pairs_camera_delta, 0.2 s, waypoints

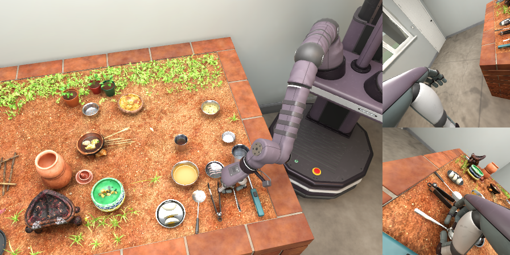R 158 242 1264, 8 58 81, -97 22 -6, 6, tips 16 24 121, 18 55 122, 7 36 70, -9 34 61, -23 34 55. L 715 173 983, 1 59 81, 55 -67 49, 114, tips 15 24 137, 21 -109 141, 4 -109 141, -13 -110 136, -28 -111 118. Camera 1905, 0 -59 -81

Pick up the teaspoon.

R: position x=+0 y=+0 z=+0 rotation rx=+0.0 ry=+0.1 rz=+0.0 grip=+3 thumb thumb_x=+0 thumb_y=+1 thumb_z=+0 index index_x=-2 index_y=+7 index_z=+0 middle middle_x=+0 middle_y=-1 middle_z=+8 ring ring_x=+0 ring_y=-2 ring_z=+7 little little_x=+1 little_y=-2 little_z=+6 | L: position x=+0 y=+0 z=+0
